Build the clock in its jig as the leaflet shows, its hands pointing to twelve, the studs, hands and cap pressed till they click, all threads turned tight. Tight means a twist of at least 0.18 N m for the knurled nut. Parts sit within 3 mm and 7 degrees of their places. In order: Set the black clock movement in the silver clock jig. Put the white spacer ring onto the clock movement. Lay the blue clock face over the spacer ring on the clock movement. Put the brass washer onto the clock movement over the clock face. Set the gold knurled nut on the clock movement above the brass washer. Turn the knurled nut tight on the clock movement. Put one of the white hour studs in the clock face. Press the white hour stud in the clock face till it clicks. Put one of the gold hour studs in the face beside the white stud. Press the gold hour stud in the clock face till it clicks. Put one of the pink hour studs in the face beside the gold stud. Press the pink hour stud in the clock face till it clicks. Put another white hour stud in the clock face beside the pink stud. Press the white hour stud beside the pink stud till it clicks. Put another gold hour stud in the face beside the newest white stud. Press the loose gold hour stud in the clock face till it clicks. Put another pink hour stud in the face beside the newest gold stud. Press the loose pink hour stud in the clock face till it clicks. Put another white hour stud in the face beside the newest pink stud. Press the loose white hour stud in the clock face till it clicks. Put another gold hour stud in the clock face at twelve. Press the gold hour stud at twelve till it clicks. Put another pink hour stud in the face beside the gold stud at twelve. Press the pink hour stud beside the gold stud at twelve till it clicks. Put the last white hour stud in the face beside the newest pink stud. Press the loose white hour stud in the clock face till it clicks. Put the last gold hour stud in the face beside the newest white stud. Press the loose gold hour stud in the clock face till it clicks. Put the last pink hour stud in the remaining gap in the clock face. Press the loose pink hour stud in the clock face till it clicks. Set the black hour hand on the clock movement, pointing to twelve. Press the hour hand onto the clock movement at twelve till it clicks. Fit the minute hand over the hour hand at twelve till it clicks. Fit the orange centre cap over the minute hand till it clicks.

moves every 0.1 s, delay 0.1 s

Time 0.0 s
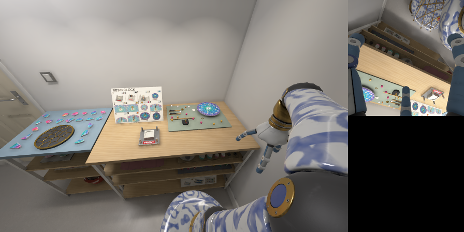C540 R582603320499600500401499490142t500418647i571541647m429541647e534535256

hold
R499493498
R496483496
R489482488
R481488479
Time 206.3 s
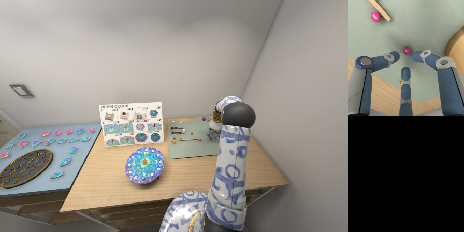C540 R568661391500600499591500541026t500479646i518510646m481511646e549560323

hold
R499507502
R499514504
R499514503
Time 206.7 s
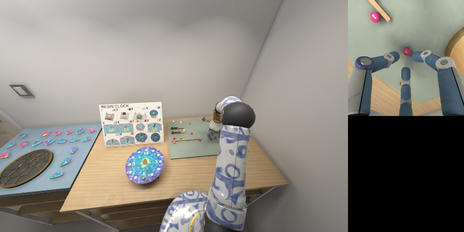C540 R568662392500600500591500541026t500479646i518510646m481511646e549560324

R499510501
R500508500
R500508500
hold
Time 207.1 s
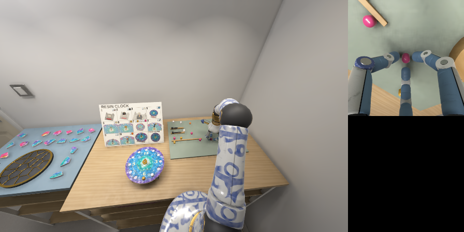C540 R568668393500600500591500541026t500479646i518510646m481511646e549563326

hold
Rt500503500i498499500m502499500
Rt500505500i496498500m504498500
hold
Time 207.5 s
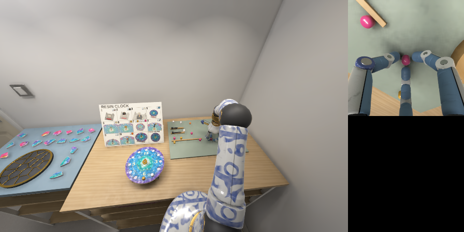C540 R568669393500600500591500541024t500480647i517510646m482510646e549563327

Rt500505500i496498500m504498500
Rt500505500i496498500m504498500
Rt500505500i496498500m504498500
Rt500505500i496498500m504498500
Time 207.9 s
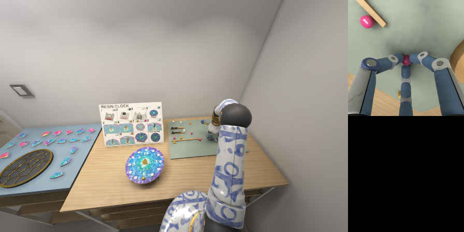C540 R568669393500600500591500541014t500486647i513508647m486508647e549563327

Rt500502498i497498498m503498498
Rt500506496i492495495m508495495
Rt500510494i487492492m513492492
hold
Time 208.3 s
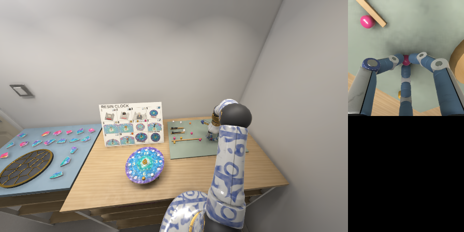C540 R568669393500600500591500541011t500487646i512507646m487507646e549563327

Rm513493493
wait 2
R496487497500499500500
R490474493500497500500
R475474484500492500500
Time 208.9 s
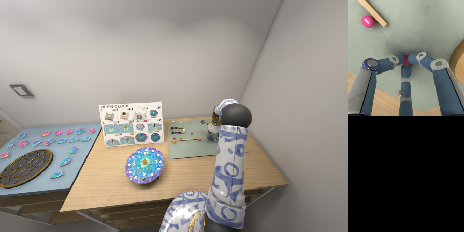C540 R567667392500600500591500542010t500488646i511507646m487507646e548562325

R461482477500488500500
R453487473500486500500
R452489470500485500500
R452491470499485501500
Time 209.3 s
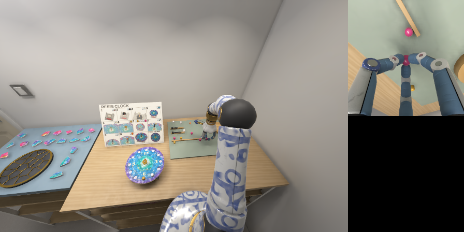C540 R553658383500600501583499555010t500488646i511507646m488507646e542552316

R452491471499485501500
R452490471499486500500
R452490471499486500500
R452490471499485501500
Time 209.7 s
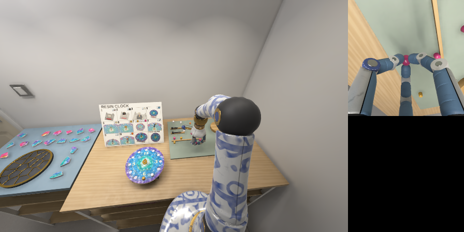C540 R533654371501600501569499572010t500488646i511507646m488507646e535544305

R452490471499485501500
R451490470499486501500
R452491471500486500500
R453491471500486500500
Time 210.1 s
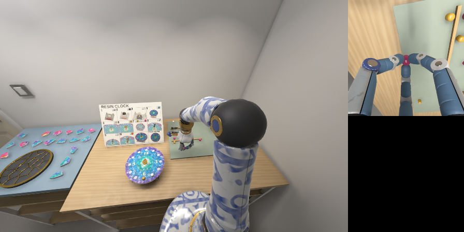C540 R512650358500600500552500585010t500488646i511507646m488507646e530540295

R452490471499486501500
R452490471499485501500
R452491471499485501500
R451493470499485500500
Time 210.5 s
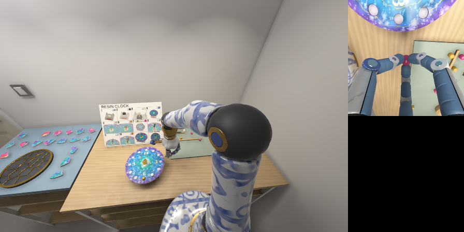C540 R492646345500600501533499594010t500488646i511507646m488507646e526538287

R451495470499486500500
R452499471500486501500
R452503470500485501500
R453507471499485501500
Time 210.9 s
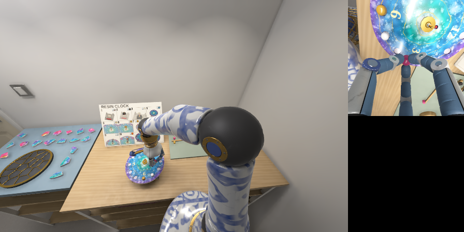C540 R471644333501600501512499599010t500488646i511507646m488507646e521538286

R453511472499486501500e481508516
R462515477500489501500e482509517
R472517482500492501500e483509514
R485512490499495501500e489506508
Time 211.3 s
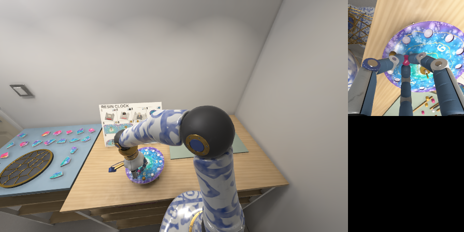C540 R453649321501600500492500600010t500488646i511507646m488507646e513542292

hold
R500500501
hold
hold
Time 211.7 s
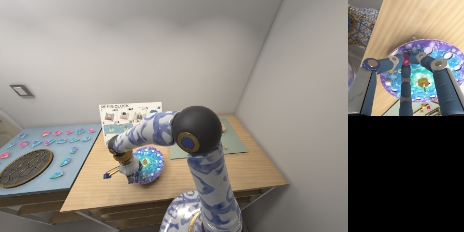C540 R449652319500600500488500599010t500488646i511507646m488507646e510543294

hold
R500503500
R500506499
R500507499
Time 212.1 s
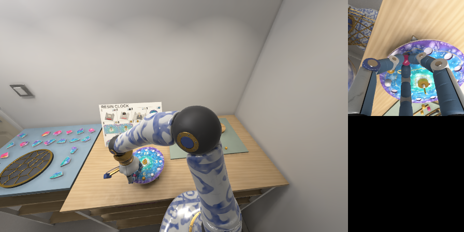C540 R449653319500600500488500599010t500488646i511507646m488507646e510543294

R500506500
hold
R500501500
R500500501
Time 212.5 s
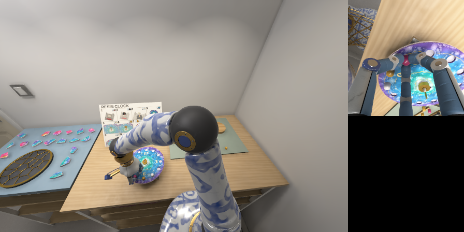C540 R449655318500600500488500599010t500488646i511507646m488507646e509544295

R500500503
hold
hold
hold
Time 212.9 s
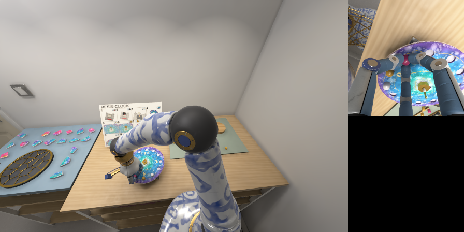C540 R449655319500600499488501599010t500487646i511506646m488507646e509544296

Rt500505498i494497497m507497497
Rt500501500i499500500m501500500
Rt500499500i501500500m499500500
Rt500499500i501501500m499501500
Rt500498499i502501499m498501499
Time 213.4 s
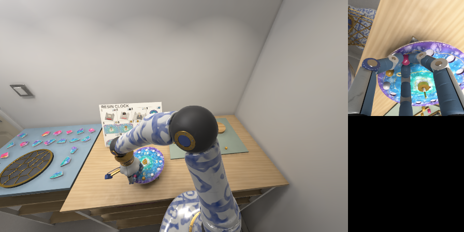C540 R449655319500600500488500599013t500486647i512507646m487507646e509544295

Rt500498499i502502499m498502499
Rt500495499i504503500m496502500
Rt500495500m497502501
Ri503502501
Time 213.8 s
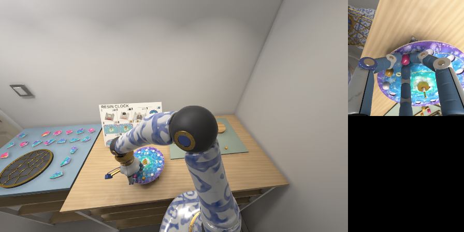C540 R449655319500600500488500599019t500482646i515508646m484508646e509544295

Rt500499501
R500496498505500501500
R501491496513500502500
R502490493518500502500t500505500i496498500m504498500
